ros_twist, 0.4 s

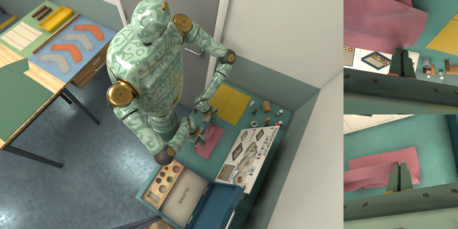R 384 -78 118, 53 1 -85, 1 -100 0, 3. L 389 80 119, 55 0 -84, 0 100 0, 3. Base. Camera 476 -451 1288, -28 34 -90, 84 54 -6

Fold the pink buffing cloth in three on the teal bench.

right_twist: {linear: {x: 0.034, y: 0.000, z: -0.037}, angular: {x: 0.01, y: 0.15, z: 0.00}}
right_gripper: {position: 0.005}
left_twist: {linear: {x: 0.034, y: 0.000, z: -0.039}, angular: {x: 0.00, y: 0.15, z: 0.00}}
left_gripper: {position: 0.005}
cmd_vel: {linear: {x: 0.000, y: 0.000}, angular: {z: 0.000}}
